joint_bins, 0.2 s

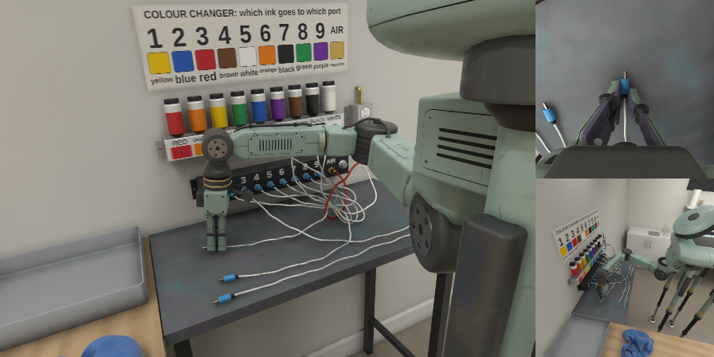R joints 28 94 -84 106 95 -87 8, 678 234 20, 4 12 -99, 94 -35 0, 12. Torso joints 583. Base. Camera -10 360 416, 88 -35 -33, -40 -91 -8

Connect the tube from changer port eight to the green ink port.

128 131 133 127 132 124 130 0 128 128 128 128
